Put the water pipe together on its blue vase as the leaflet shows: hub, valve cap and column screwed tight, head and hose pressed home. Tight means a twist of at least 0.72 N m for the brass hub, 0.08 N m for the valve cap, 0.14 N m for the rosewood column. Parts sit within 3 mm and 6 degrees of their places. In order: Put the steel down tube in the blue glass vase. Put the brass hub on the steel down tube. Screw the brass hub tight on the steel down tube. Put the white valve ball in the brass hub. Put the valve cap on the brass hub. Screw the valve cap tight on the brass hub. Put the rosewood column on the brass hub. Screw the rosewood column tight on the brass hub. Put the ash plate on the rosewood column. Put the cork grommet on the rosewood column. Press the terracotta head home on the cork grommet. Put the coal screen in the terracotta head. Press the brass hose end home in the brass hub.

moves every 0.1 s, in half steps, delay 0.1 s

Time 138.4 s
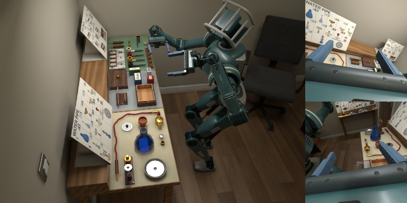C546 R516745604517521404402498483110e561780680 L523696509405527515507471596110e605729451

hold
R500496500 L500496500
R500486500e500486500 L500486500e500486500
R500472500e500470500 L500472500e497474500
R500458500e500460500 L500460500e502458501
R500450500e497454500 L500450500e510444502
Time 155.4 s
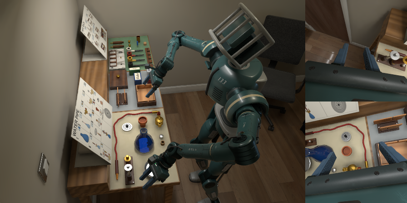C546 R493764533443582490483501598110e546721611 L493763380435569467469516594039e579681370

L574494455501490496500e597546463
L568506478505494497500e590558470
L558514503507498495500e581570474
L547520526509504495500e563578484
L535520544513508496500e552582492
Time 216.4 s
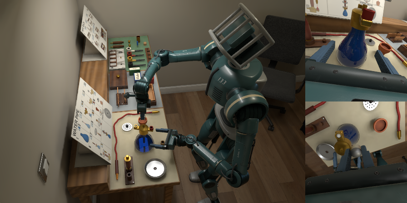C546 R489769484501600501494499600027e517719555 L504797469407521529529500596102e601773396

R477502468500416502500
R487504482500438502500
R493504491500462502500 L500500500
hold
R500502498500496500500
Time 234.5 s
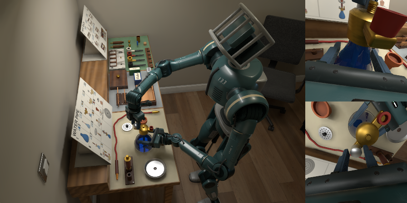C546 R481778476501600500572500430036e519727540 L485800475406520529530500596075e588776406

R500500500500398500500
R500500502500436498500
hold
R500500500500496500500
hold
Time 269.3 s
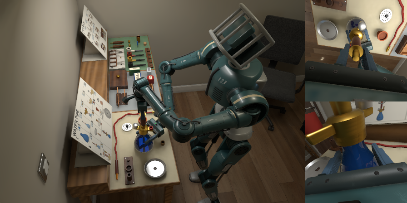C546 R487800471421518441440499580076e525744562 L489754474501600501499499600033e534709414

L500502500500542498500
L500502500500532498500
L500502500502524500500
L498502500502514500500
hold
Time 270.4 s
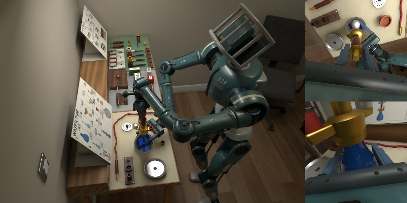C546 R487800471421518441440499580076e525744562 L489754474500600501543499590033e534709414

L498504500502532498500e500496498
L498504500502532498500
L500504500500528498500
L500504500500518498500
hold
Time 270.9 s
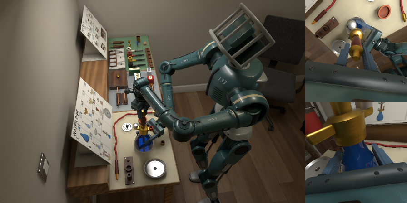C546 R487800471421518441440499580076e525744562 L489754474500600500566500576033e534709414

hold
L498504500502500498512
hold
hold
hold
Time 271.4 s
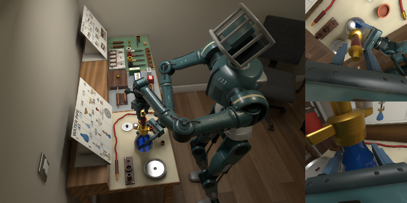C546 R487800471421518441440499580076e525744562 L490755474501600501567499574045e534709414

L498502498500492500500
L498502498498460500500
L498500500498426500500
L498500502500410500500
L498502500500408500500e500498498
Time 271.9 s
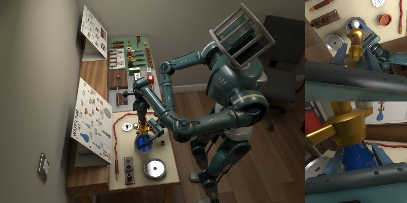C546 R487800471421518441440499580076e525744562 L490754474501600501535499594045e534709414

L498502498498408500500
L496500499498406500500
L498500500500406500500
L498502500500414500500
L498502500498446500500e500494500
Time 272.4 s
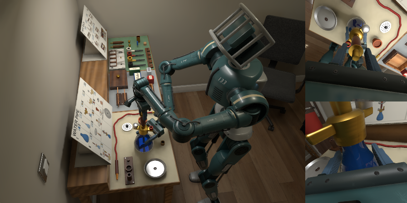C546 R487800471421518441440499580076e525744562 L490754474501600501459499591045e534710414

hold
L496500499500498500500
hold
L498502498500500500460
L500504498500500500460
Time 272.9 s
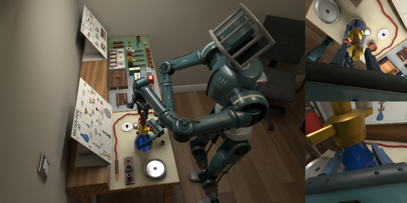C546 R487800471421518441440499580076e525744562 L489754474501600501438500579045e534709414

L498504500500502498460
L498506500500512498466
L498508500500524500500
L498508500500530500500
L498508500500532498500
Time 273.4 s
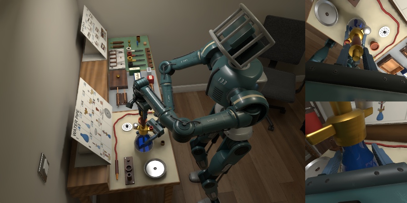C546 R487800471421518441440499580076e525744562 L490755474501600501445500584033e534709414

L498508500500532498500
L498508500500530500500
L498508500500520500500
hold
hold
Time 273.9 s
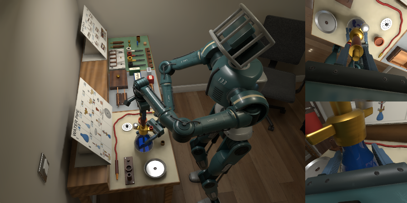C546 R487800471421518441440499580076e525744562 L490755474501600501468500595033e534709414

L498508500500514498500
L498506500500528498500
L498506500502532500500
L498506500502532500500
L498506500500534498500
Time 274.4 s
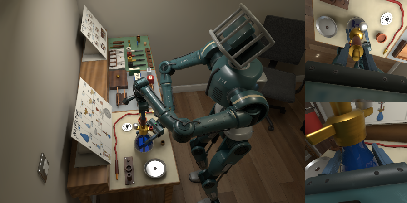C546 R487800471421518441440499580076e525744562 L490755474501600501485499599033e534710414

L498506500500532498500
L498506500502520500500
hold
hold
L498502500
R500516500503500496521 L498500500500500500512
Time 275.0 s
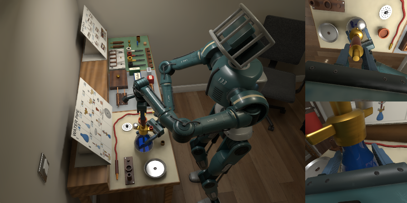C546 R487800471421518441440499580076e525744562 L490755474501600501502499600033e534710414

hold
R500508500500500498500
L500498500
R502500500
R507500505 L500490500
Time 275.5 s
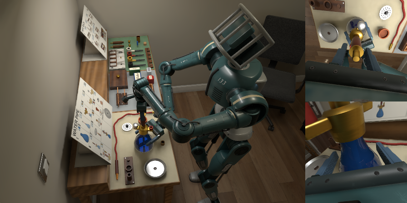C546 R487802471421520441440500580097e525744562 L489754474501600501502499600045e534710414

R518496513 L500480500
R533492523 L502462500e500472502
R543490533 L505448497500496502472
R548490540 L518448487501486506500
R548490544503502496480 L536460477500474512500
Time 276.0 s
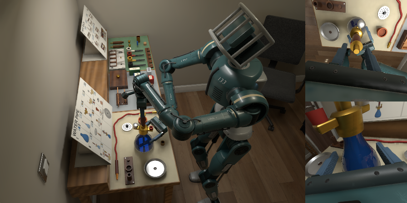C546 R493800475421520441440500580097e526744567 L490746473500600501501499600043e534705414

R536486554507510491500 L550482465503458521500
R524484569510516485500 L560506457504444527500
R513486585511522480500 L558534453508440528500
R506486600512524476500e510458566 L550556453512440528500
R503488608512522476500 L538574453514442529500
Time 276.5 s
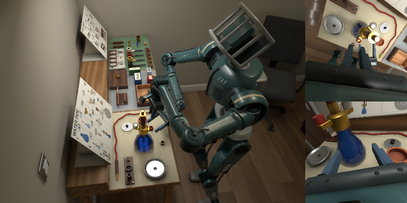C546 R502797493419533452449500586077e529740581 L503744464480598500462492592017e542705396

R503492610512522478500 L531584456514446527500
R505494610509520479500e546462582 L526590462516450525500
R505494610507520481500e559466586 L524592463519454523500
R505494608507520481500 L524592463521458522500
R505494608507518479500 L524592463521462522500
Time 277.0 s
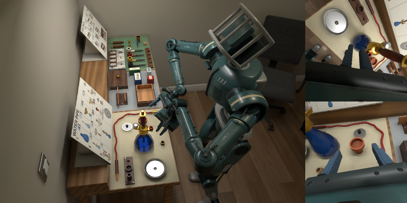C546 R503794522420553472467500594077e539728603 L511767453457590498428467561017e555720381

R507492610505518479500 L524594461521464522500
R509492611503520478500e591460567 L526594462521464522500e567550472
R509492607504522476500e590466555 L531594460523464522500e569544476
R511494599504520476500 L533592459525466522500
R509494570503516482500 L535586459525468522500
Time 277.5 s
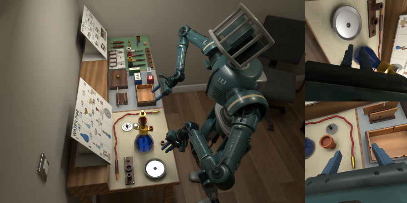C546 R506792552430570489485500599077e561716621 L519792442441580497422443525017e573734373

R505496543502510488500 L537576461523472520500
R501498518 L527554470516480515500
R499500506 L517532480511488510500
L507514491
hold
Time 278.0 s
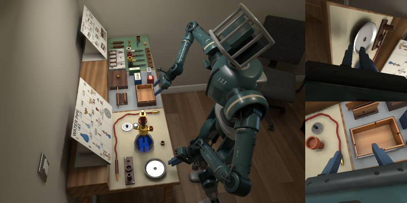C546 R507791562436577495493500600077e570713625 L527810433430571497429429497017e588741370

R500500500
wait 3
L500500502
hold
L502500502
hold
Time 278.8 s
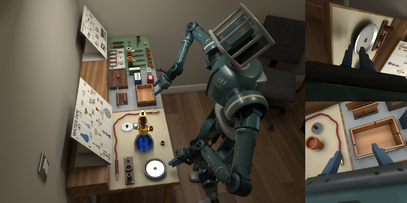C546 R507791562436577495493500600077e570713625 L527810433429571497429429496017e589742370

hold
hold
L488510500
L476522500500498500500
L468530499
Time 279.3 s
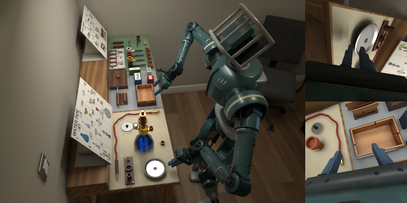C546 R507791562436577495493500600077e570713625 L526812433429571496429429496017e588742370

L468532499
L476522500
L486512500
L494506499
hold
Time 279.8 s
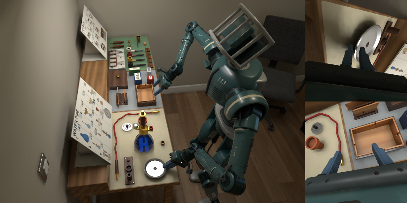C546 R507791562436577495493500600077e570713625 L520818433429571496429429496017e585745373

hold
L500500500500500500483
hold
hold
hold
hold
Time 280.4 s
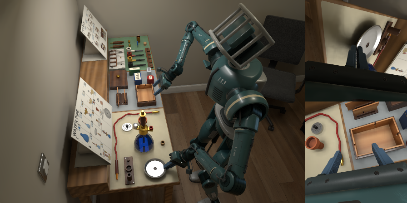C546 R507791562436577495493500600077e570713625 L519818433429571496429429496004e584746373

hold
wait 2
L498488500
L496474499500502500500
L488452500500506500500
L478432500500508500500e490460484
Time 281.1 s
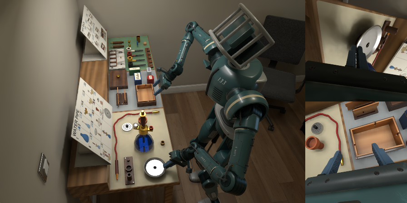C546 R507791562436577495493500600077e570713625 L519814433430571497429430497004e585744373

L469416501500508500500e487452482
L463406502500510500500
L463400502500510500500
L465396505500510502500
L466390509500510502500
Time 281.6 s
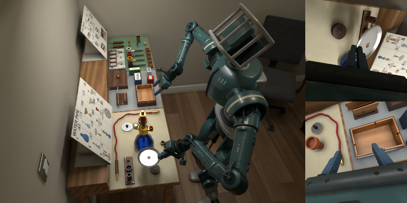C546 R507791562436577495493500600077e570713625 L510790434430571503429430503004e582732368

L468388513500510500500
L471388518500510500500e478450497
L473388520500510500500
L474390526500508500500
L477398533500508500500
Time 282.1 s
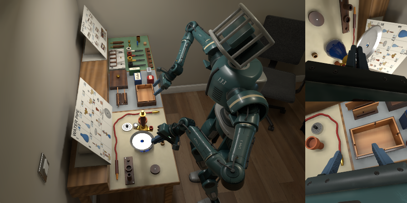C546 R507791562436577495493500600077e570713625 L502759438430571510429430509004e577719367

L481406544500510502500
L487414555500512502500
L495434570500512502500
L503458585500512502500e432476548
L512490591500512500500e435484552
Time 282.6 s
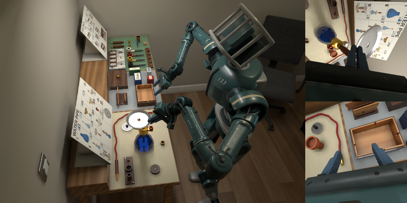C546 R507791562436577495493500600077e570713625 L499737453431571516431429516004e564711373

L519512584500510500500
L517520561
L512518538502504500500
L505508517
hold
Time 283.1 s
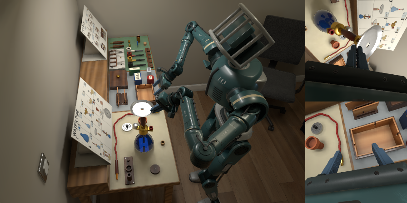C546 R507791562436577495493500600077e570713625 L502740470433571521432430521004e551710385

L500500500
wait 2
L500504498
L502508498
L503510496500500498500
L500510498
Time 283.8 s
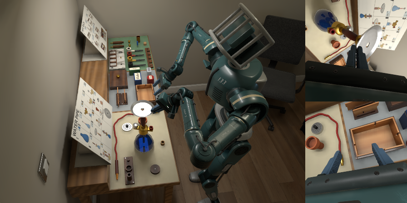C546 R507791562436577495493500600077e570713625 L502741470433571521432430521004e551711385

L500508498
L500506500
L497506504
L495508505
L495510503
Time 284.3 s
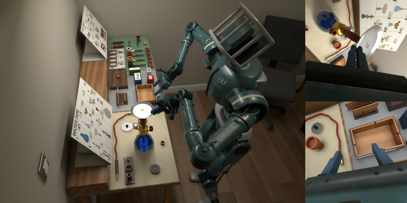C546 R507791562436577495493500600077e570713625 L502743470434572521431430521004e551712385

L500510500
L502512498
L500512500
L498510500
L500510500
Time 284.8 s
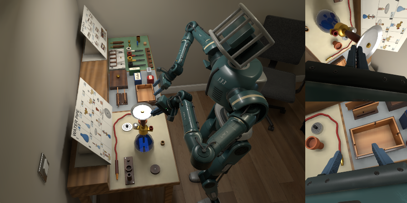C546 R507791562436577495493500600077e570713625 L502746470434572521431430521004e551714385

L500512500
L500512500
L500512500
L500510500
L500510500
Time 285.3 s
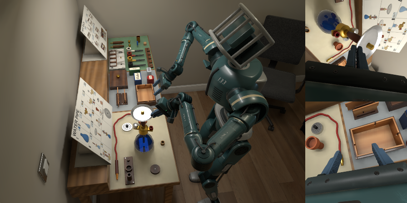C546 R507791562436577495493500600077e570713625 L502749470434572521431430521004e551716385

hold
hold
L498500500
hold
hold
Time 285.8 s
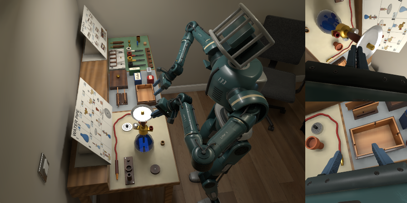C546 R507791562436577495493500600077e570713625 L502750470433571521432430521004e551716385

hold
hold
hold
L500502500500500500511
hold
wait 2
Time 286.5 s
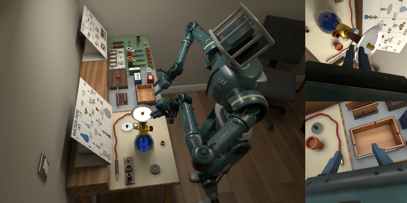C546 R507791562436577495493500600077e570713625 L502750470433572521432430521015e551716385

R501502492500500500465 L502496500
R501504478500498500500 L509490497
R502508452500494500500 L514482490498502500500
R502514421500492500500 L518474477494504499500
R504518399500490498500 L512478453488506502529
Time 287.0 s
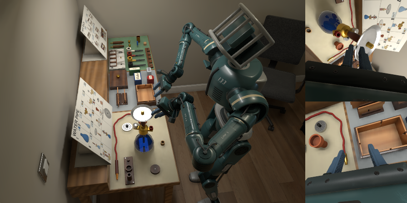C546 R507792555436577494490500600055e565714623 L504747469434572521432430522015e552715384

R506520388500488498500 L499492427477514504500
R509518382500486500500e398536417 L490510409469520505500
R511516380500484500500 L489530403463524506500
R513514383500480498500 L493550406459526506500
R518512387500478498500 L503566415457528503500
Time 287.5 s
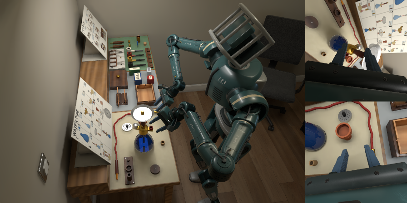C546 R510797524438577486477500597042e538724603 L503749447433573513441437550044e566711372

R521510392500476498500 L512578425457528501500
R525508393500472498500 L521588430459528502500
R532512398500466498500 L531590434460526500500
R538522403500460498500 L541590436460526498500
R536534413500458498500 L547584437462526498500
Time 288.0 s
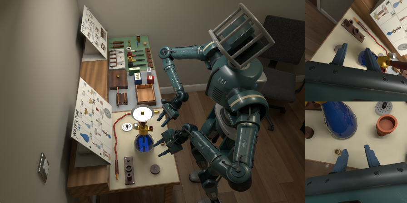C546 R517801496445578470452500588042e526731581 L509772427434575500459464584044e582716364

R528544425500460498500 L549574435464524496500
R519544444500468500500 L551560435466524495500
R512534465500480500500 L551548437470522495500
R505520483500490500500 L545536444476516496500
L533522461485510496500
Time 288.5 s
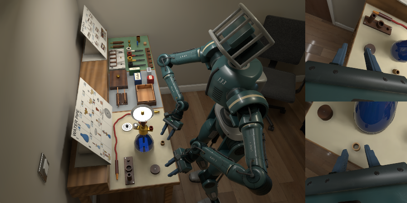C546 R522811480456579457430500571042e523736568 L522789410436576491479494598044e598716361

L518510479490506496500
L507504491
hold
L500500500500500500500
R500500500
R498506498
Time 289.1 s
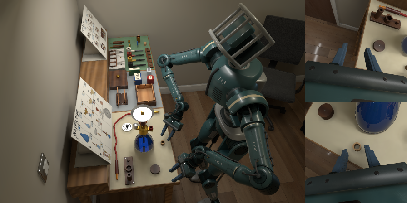C546 R522811480457579457429500570042e523736568 L526791406437577489483500599044e604715360

R495520495
R489532490500500498500
R484536485
R484532483
R488522488
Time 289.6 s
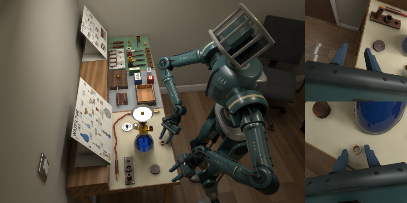C546 R520818477457579457429500571042e524739565 L526791406437577489483500599044e604715360

R495512495
R498504498
hold
hold
R500500502500500500460
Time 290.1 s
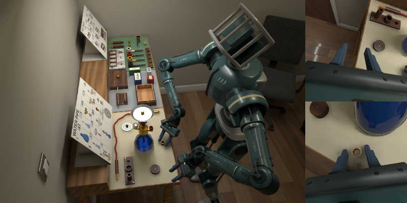C546 R519820476457579457429500570042e524741563 L526791406437577489483500599044e604715360

R500500502500500500460
R500500500500500500463
hold
hold
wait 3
R500488500
